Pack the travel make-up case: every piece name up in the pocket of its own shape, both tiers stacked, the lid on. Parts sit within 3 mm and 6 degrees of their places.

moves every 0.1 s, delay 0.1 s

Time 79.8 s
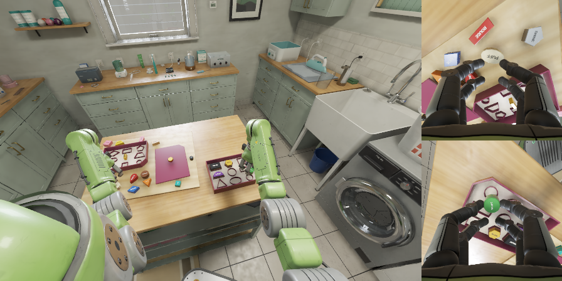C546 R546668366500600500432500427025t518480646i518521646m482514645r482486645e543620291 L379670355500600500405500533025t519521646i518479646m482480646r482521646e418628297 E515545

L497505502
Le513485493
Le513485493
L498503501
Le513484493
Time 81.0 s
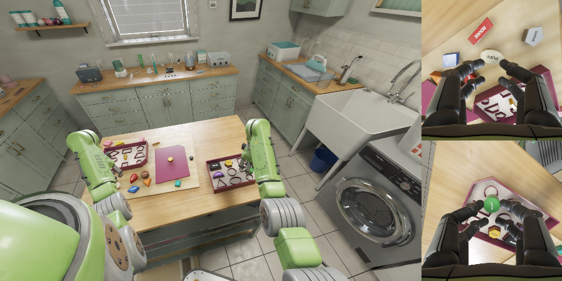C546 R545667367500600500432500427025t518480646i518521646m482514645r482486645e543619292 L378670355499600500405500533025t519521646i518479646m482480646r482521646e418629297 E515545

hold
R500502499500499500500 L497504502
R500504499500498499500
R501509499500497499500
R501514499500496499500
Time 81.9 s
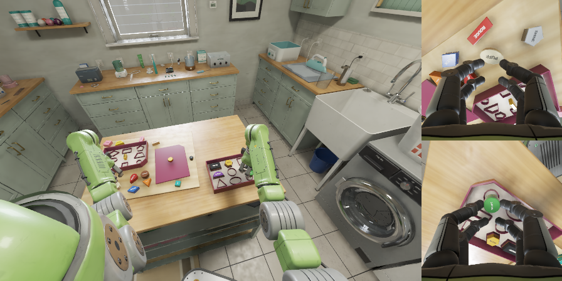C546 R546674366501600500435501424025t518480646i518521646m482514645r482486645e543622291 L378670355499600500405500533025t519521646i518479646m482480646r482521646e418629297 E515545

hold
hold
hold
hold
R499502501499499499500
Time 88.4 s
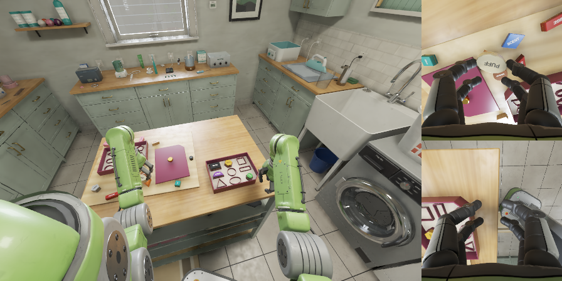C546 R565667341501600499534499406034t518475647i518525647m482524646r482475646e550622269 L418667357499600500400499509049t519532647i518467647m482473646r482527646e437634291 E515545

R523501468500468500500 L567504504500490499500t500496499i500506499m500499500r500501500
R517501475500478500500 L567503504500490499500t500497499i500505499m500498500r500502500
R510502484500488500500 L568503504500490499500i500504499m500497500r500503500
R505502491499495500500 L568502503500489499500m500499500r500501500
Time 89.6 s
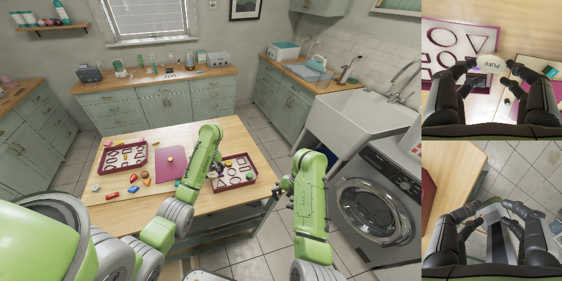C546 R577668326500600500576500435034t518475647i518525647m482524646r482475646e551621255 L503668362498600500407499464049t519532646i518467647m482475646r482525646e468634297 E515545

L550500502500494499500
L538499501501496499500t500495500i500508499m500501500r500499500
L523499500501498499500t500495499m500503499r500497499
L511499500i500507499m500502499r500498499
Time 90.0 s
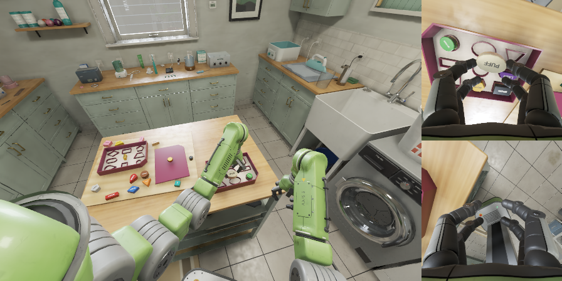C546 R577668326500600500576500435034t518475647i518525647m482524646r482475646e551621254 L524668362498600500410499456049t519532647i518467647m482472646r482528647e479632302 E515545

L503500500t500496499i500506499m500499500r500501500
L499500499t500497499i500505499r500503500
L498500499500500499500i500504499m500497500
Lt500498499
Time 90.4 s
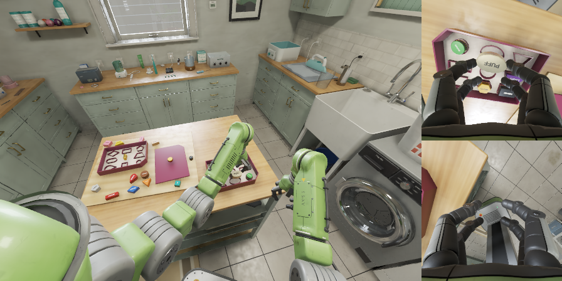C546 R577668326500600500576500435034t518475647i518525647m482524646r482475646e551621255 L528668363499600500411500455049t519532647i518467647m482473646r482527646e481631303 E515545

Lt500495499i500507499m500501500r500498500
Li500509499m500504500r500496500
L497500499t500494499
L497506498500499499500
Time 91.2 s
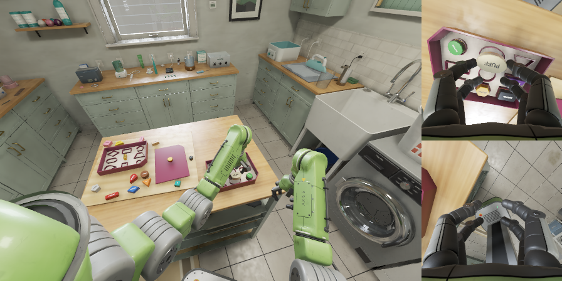C546 R577668326500600500576500435034t518475647i518525647m482524646r482475646e551621255 L528672362501600500412501453049t519532647i518467647m482475646r482525646e480633302 E515545

L498507499t500497499
L498504499i500504499m500497500r500503500
Li500506499m500501500r500499500
Lt500494499i500508499m500503500r500497500
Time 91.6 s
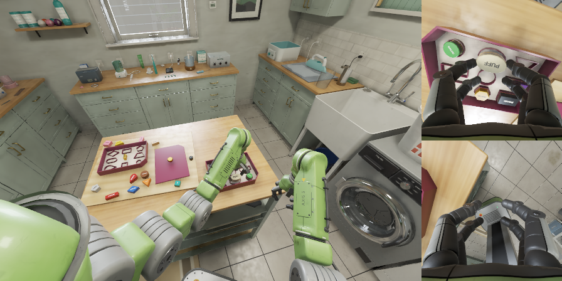C546 R577668326500600500576500435034t518475647i518525647m482524646r482475646e551621255 L528675362501600500412501453050t519532647i518467647m482472646r482529646e480634302 E515545

Li500509499m500504500r500496500
hold
hold
L498506499t500496499i500506499m500499500r500501500
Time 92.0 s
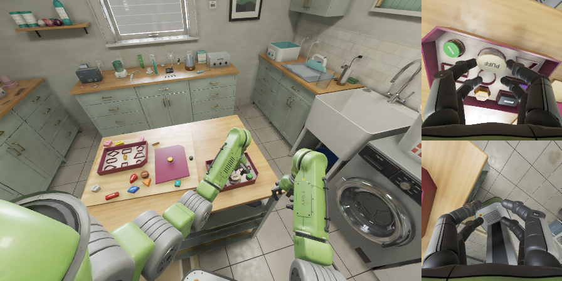C546 R577668326500600500576500435034t518475647i518525647m482524646r482475646e551621255 L528675362501600500412501453049t519532647i518467647m482475646r482525646e480634302 E515545

L498512499i500505499m500497500r500503500
L498513499t500497499i500504499
L498510499t500497500m500497501r500503501
L498506499t500495500i500507499m500501500r500499500
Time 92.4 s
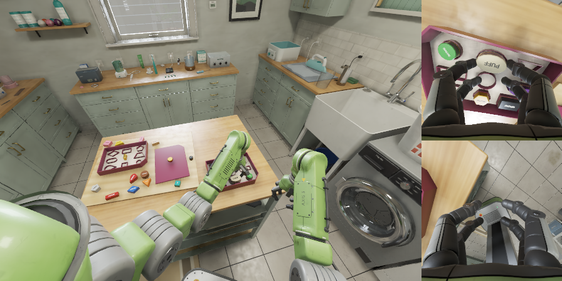C546 R577668326500600500576500435034t518475647i518525647m482524646r482475646e551621255 L528679362501600500412501453049t519532646i518467647m482473646r482528646e479635301 E515545

L498504499t500494499i500508499m500503499r500497499
L498501499t500493499i500509499m500504499r500496499
Lt500494499i500508499m500502500r500498500
Lt500496499i500506499m500499500r500501500
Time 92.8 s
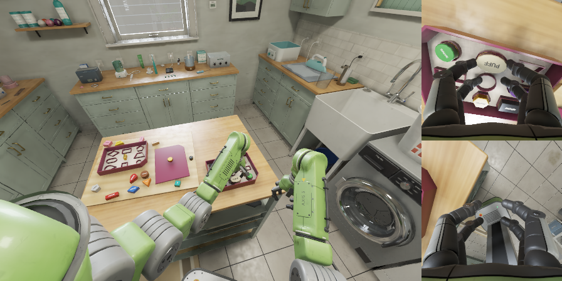C546 R577668326500600500576500435034t518475647i518525647m482524646r482475646e551621255 L528680362501600500412501453049t519532647i518467647m482475645r482525645e479635301 E515545

Li500505499m500497500r500503500
Lt500497499
Li500504500m500497501r500503501
L498499499t500495499i500507499m500501500r500499500
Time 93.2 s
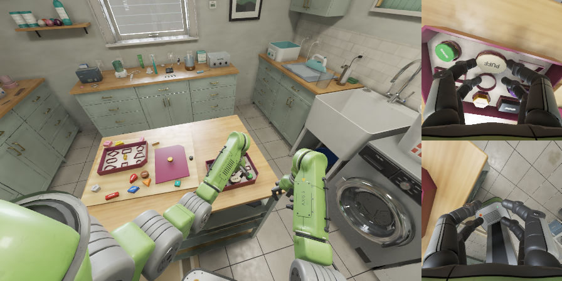C546 R577668326500600500576500435034t518475647i518525647m482524646r482475646e551621255 L528680362501600500412501453049t519532647i518467647m482473645r482528645e479635301 E515545

L498499498t500494499i500509499m500503500r500497500
Lm500504499r500496499
Lt500494499i500509498
L498500499499500500500i500508498m500501500r500499500
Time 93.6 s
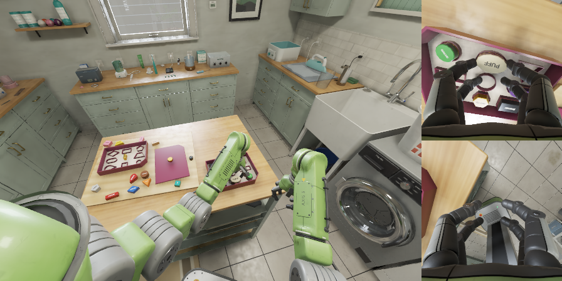C546 R577668326500600500576500435034t518475647i518525647m482524646r482475646e551621255 L528680362501600501412501453049t519532647i518467647m482475645r482525645e479635301 E515545

Lt500495500i500506499m500498501r500501501
Lt500498500i500503500m500499501
Lt500500499i500500501m500500499r500500499
Lt500501499i500499500m500500499r500500499
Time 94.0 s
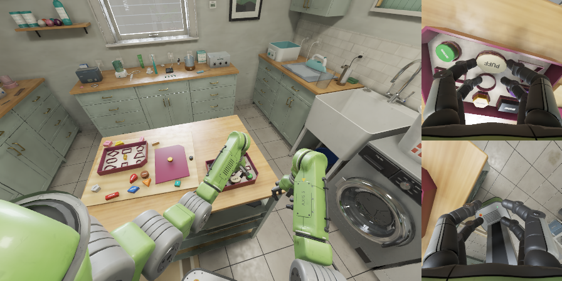C546 R577668326500600500576500435034t518475647i518525647m482524646r482475646e551621255 L528680362501600500412500453050t519532647i518467647m482474646r482526646e479635301 E515545

Lt500502500i500499500m500499500r500501500
Lt500502500i500498499m500497500r500503500
Lt500503500i500497499m500496500r500504500
Lt500503500i500497500m500491501r500509501
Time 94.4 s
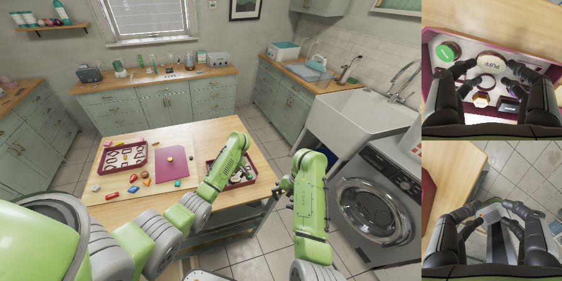C546 R577668326500600500576500435034t518475647i518525647m482524646r482475646e551621255 L528680362501600500412500453054t519535646i518465647m482473645r482527645e479635301 E515545

Lt500502500i500499500m500492501r500508501
Lm500493501r500507501
hold
L498497499
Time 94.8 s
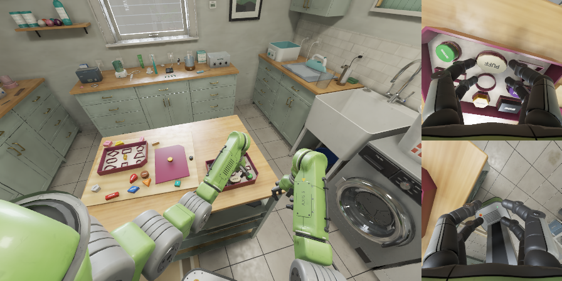C546 R577668326500600500576500435034t518475647i518525647m482524646r482475646e551621255 L528680362501600500412500453058t519537646i518463647m482465646r482535646e479635301 E515545

L498491499
L497483499
L496475499
L491474499500501500500
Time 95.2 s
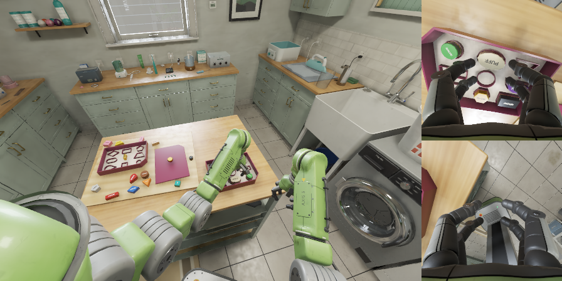C546 R577668326500600500576500435034t518475647i518525647m482524646r482475646e551621255 L527675362501600500412501453058t519537646i518463647m482464646r482536646e479634301 E515545

L483479499500503500500
L469488498500505500500
L456495497500506501500
L443500496499508501500
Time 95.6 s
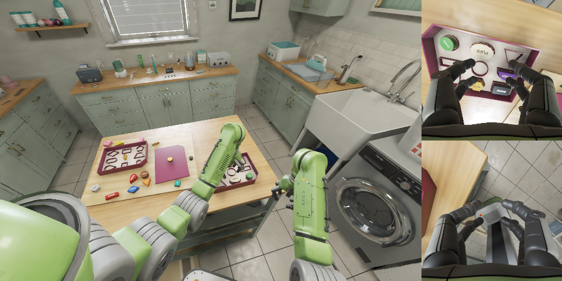C546 R577668326500600500576500435034t518475647i518525647m482524646r482475646e551621255 L519667362501600501410501457058t519537646i518463647m482464646r482536646e476633301 E515545

L435501496499509501500
L430501497499510500500
L429502497500511500500
L429502497500511501500
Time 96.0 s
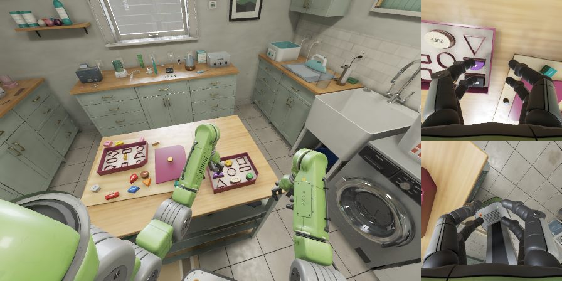C546 R577668326500600500576500435034t518475647i518525647m482524646r482475646e551621255 L494667360501600500405501470058t519537646i518463647m482464646r482536646e464634295 E515545

L429502497499510502500
L429502497499510501500
L429503497499511501500
L429503498500511501500
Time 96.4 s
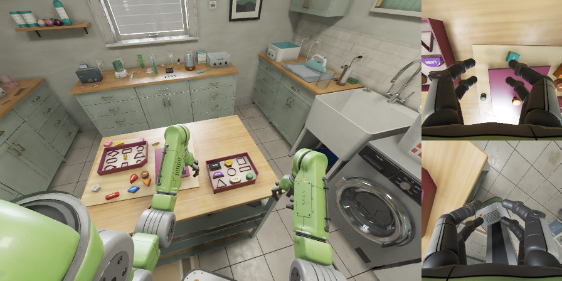C546 R577668326500600500576500435034t518475647i518525647m482524646r482475646e551621255 L465667358501600500401501484058t519537646i518463647m482464646r482536646e453633288 E515545

L429503498500510501500
L430503497500510501500
L432503497500509501500
L439503498499508501500
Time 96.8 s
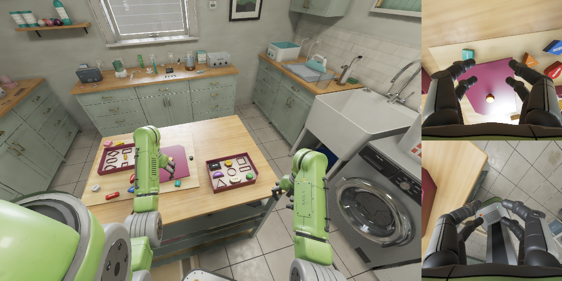C546 R577668326500600500576500435034t518475647i518525647m482524646r482475646e552621255 L437667356501600500400501499058t519537646i518463647m482464646r482536646e445632286 E515545

L449502499499506501500
L463504500500504501500
L477508500
L487509500500501501500
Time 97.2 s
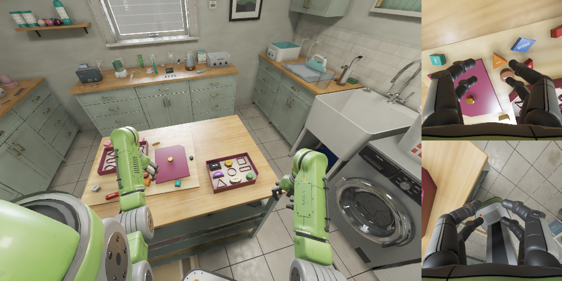C546 R577668326500600500576500435034t518475647i518525647m482524646r482475646e552621255 L419668355500600500400500506058t519537646i518463647m482464646r482536646e439630288 E515545

L495508501
L498506501
hold
hold
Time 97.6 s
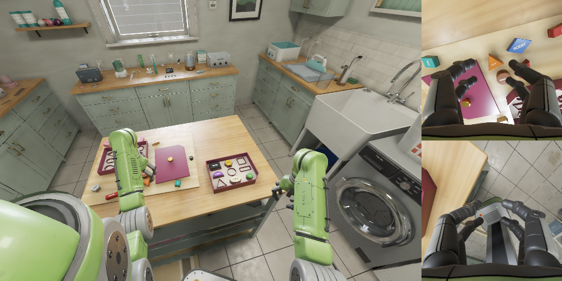C546 R577668326500600500576500435034t518475647i518525647m482524646r482475646e552621255 L417669356500600500400500507058t519537646i518463647m482464646r482536646e438631288 E515545

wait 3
L499504501
L499505502
hold
hold
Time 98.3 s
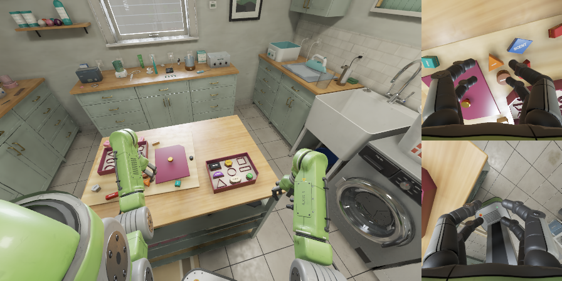C546 R577668326500600500576500435034t518475647i518525647m482524646r482475646e552621255 L417670356500600500400500507058t519537646i518463647m482464646r482536646e438632288 E515545

hold
L498502501500496500500t500496500i500504500m500504500r500496500
L498502500500490500500t500491500i500510500m500509500r500491500e509496494
L497502500500481500500t500488500i500512500m500512500r500488500
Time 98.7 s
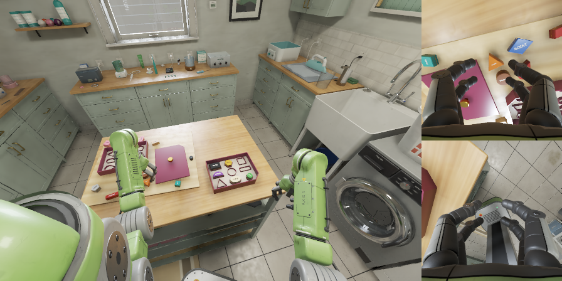C546 R577668326500600500576500435034t518475647i518525647m482524646r482475646e552621255 L417670356500600500400500503054t519535646i518465647m482465646r482535646e438632288 E515545

L497502500500472500500t500488500i500512500m500512500r500488500
L496503500500463500500t500498499i500504499m500503499r500497499
L495502500500457500500t500495499i500508498m500507498r500493498
L495503499500457500500t500497500i500504500m500503500r500497500
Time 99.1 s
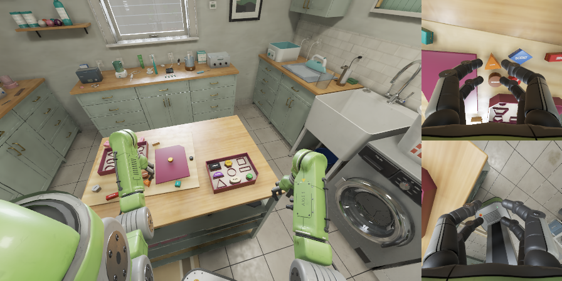C546 R577668326500600500576500435034t518475647i518525647m482524646r482475646e552621255 L417671355500600500408499461032t519525646i518476646m482476646r482524646e437633288 E515545

L496502500501461500500t500497500i500504500m500504500r500496500
L497503500500469500500t500500501i500499501m500499501r500501501
L497503500500478500500t500499500i500501500m500501500r500499500
L497503500500488500500t500496499i500506498m500505499r500495499
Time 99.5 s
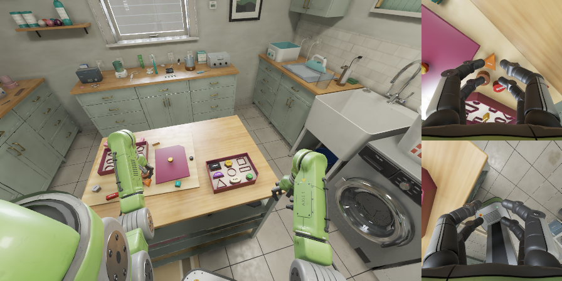C546 R577668326500600500576500435034t518475647i518525647m482524646r482475646e552621255 L416670355500600500439500421026t519522646i518480646m482479646r482521646e437636289 E515545

Lt500499500i500502500m500501500r500499500
Lt500496499i500506499m500505499r500495499
Lt500501501i500496501m500498501r500502501
hold
hold
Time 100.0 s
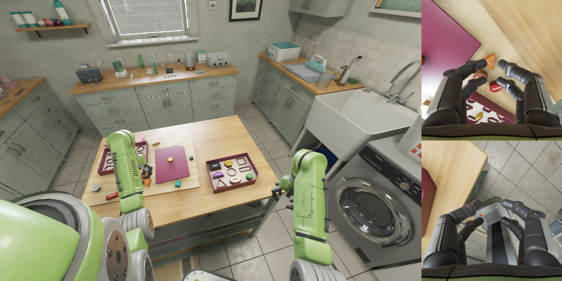C546 R577668326500600500576500435034t518475647i518525647m482524646r482475646e552621255 L415670355500600500445500417018t519518646i518484646m482483645r482517645e437636289 E515545

L499512501i500498501
L500520501t500501500e510505492
L499523501e511504489
L499521501e511502489
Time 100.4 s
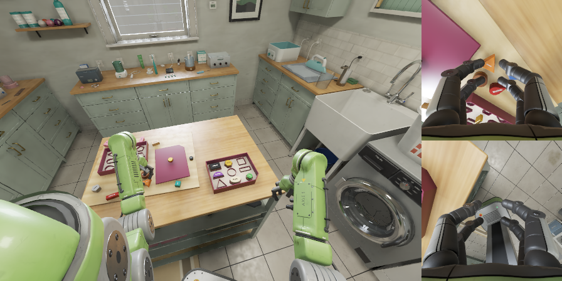C546 R577668326500600500576500435034t518475647i518525647m482524646r482475646e552621255 L415674355500600500444500417025t519520647i518479647m482480646r482520646e437638288 E515545

L499518500
L499516500
L499511501
L499508501
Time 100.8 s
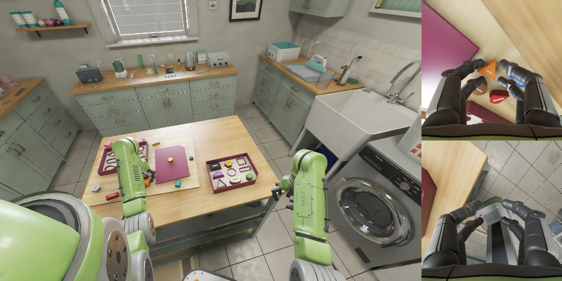C546 R577668326500600500576500435034t518475647i518525647m482524646r482475646e552621255 L416680355500600500444500417025t519521647i518479647m482480646r482520646e438640287 E515545

L498505501
hold
hold
hold
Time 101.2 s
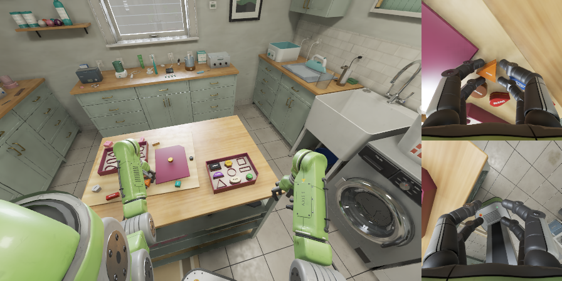C546 R577669326500600500576500435034t518475647i518525647m482524646r482475646e552621255 L416682355500600500444500417025t519521647i518479647m482480646r482520646e438640287 E515545

Lt500495500i500506500m500504500r500495500
hold
Lt500495500i500506500m500505500
Lt500495500i500506500m500505500r500495500
Lt500495500m500505500r500495500
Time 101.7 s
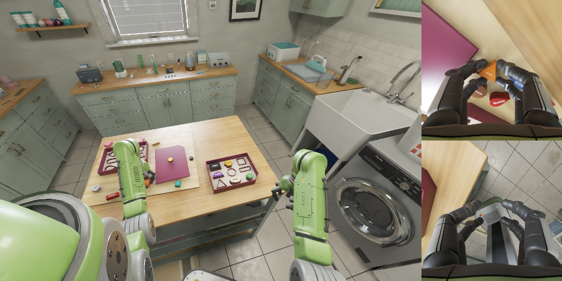C546 R577669326500600500576500435034t518475647i518525647m482524646r482475646e552621255 L416682355500600500444500417014t519515647i518485647m482484646r482515646e438640287 E515545

Lt500498499i500503498m500502499r500498499
Lt500496498i500507497m500507497r500494497
hold
L499499500r500494498
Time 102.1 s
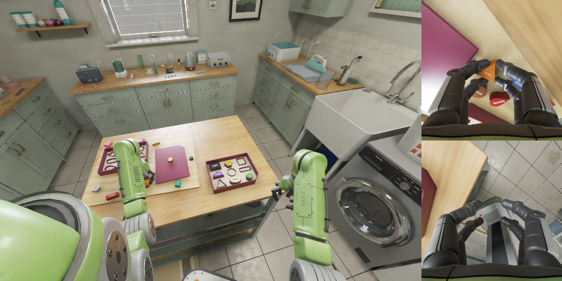C546 R577669326500600500576500435034t518475647i518525647m482524646r482475646e552621255 L416682355500600500444500417008t519513646i518488646m482487646r482513646e438640287 E515545

L499493500t500496499m500505499
L499484501
L499475501500501499500
L503474501499505499500
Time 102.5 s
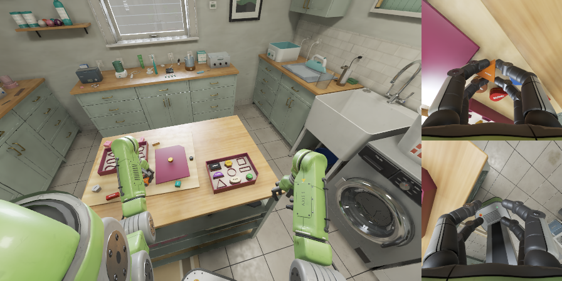C546 R577669326500600500576500435034t518475647i518525647m482524646r482475646e552621255 L416677355500600500444500417007t519512646i518489646m482487646r482512646e438639287 E515545

L509479501499512500500
L519488500499522500500
L528496500499532499500
L537501500498540498500
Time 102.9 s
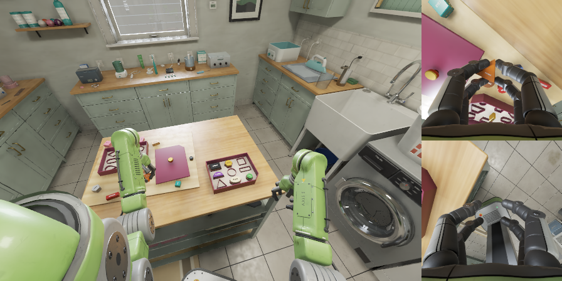C546 R577669326500600500576500435034t518475647i518525647m482524646r482475646e552621255 L422668355500600499427499431007t519512646i518489646m482487646r482512646e439633288 E515545

L543502501498546498500
L546502501498549498500
L546503500498549498500
L546503500498549497500
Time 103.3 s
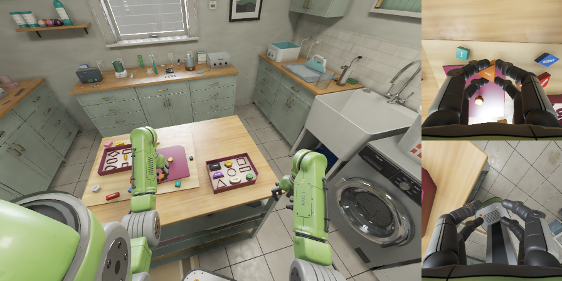C546 R577669326500600500576500435034t518475647i518525647m482524646r482475646e551621255 L440668355500600496401500490007t519512646i518489646m482487646r482512646e444630286 E515545

L547502500499550497500
L547501500499550496500
L547502500499550496500
L546502500499549496500
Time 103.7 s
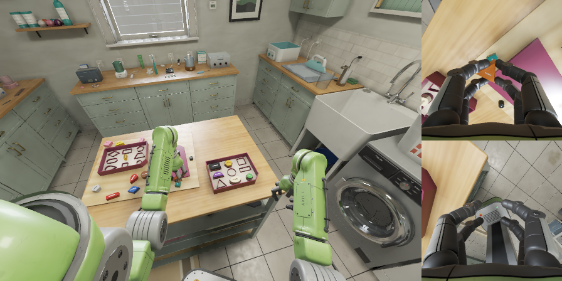C546 R577668326500600500576500435034t518475647i518525647m482524646r482475646e551621255 L459668355501600494418504557007t519512646i518489646m482487646r482512646e450626285 E515545

L546501500499549496500
L547501499499550495500
L547501500499550494500
L547501499499550494500
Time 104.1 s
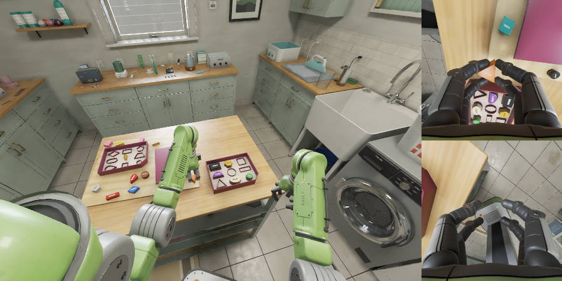C546 R577669326500600500576500435034t518475647i518525647m482524646r482475646e551621255 L479669355501600491475509596007t519512646i518489646m482487646r482512646e455622287 E515545

L546500500500549494500
L545500500500547494500
L544501500500544494500
L539501499500536495500
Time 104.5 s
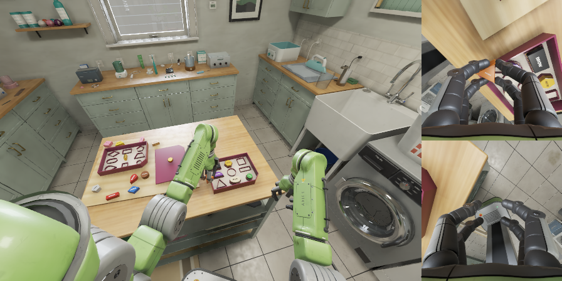C546 R577668326500600500576500435034t518475647i518525647m482524646r482475646e551621255 L499669355502599489542509590007t519512646i518489646m482487646r482512646e462618291 E515545

L531500499500527496500m500506498
L521500499500517497500
L512500499500508498500
L504501499
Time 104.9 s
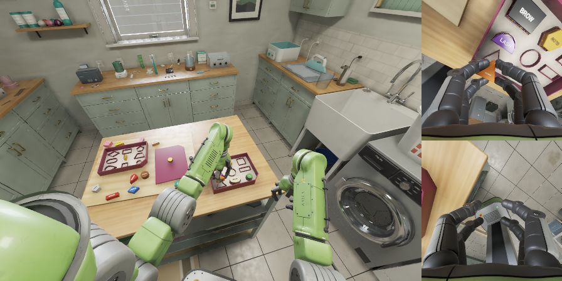C546 R577669326500600500576500435034t518475647i518525647m482524646r482475646e551621255 L511669355502599488571507570007t519512646i518489646m482488646r482512646e468616295 E515545

hold
L498501500
hold
hold
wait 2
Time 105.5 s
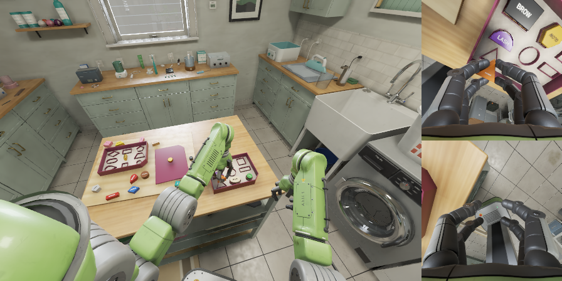C546 R577669326500600500576500435034t518475647i518525647m482524646r482475646e551621255 L512669355502599488571507570007t519512646i518489646m482488646r482512646e469616295 E515545

L498500499
L498499498
L497499498
hold
hold
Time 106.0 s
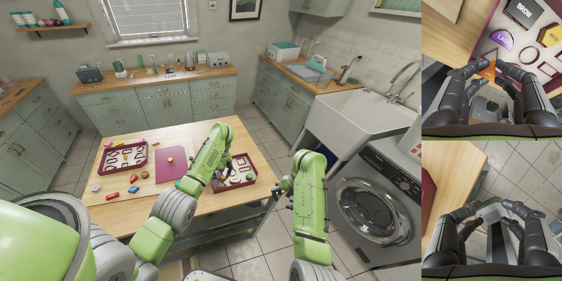C546 R577668326500600500576500435034t518475647i518525647m482524646r482475646e551621255 L512668355502599488571507570007t519512646i518489646m482488646r482512646e469615295 E515545

hold
L498507501498501499500
L498514502497501498500
L497517502497501498500
L497515501
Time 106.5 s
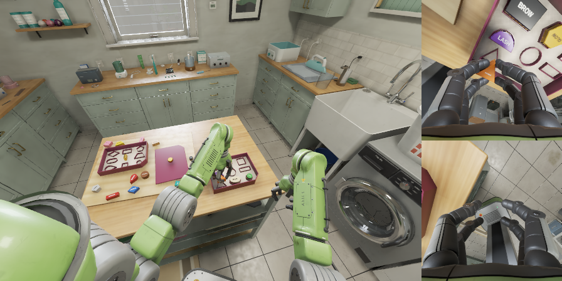C546 R577668326500600500576500435034t518475647i518525647m482524646r482475646e551621255 L512671355504599486572507569007t519512646i518489646m482488646r482512646e469616297 E515545

L498510499
L498507499
L498504499
L498502499
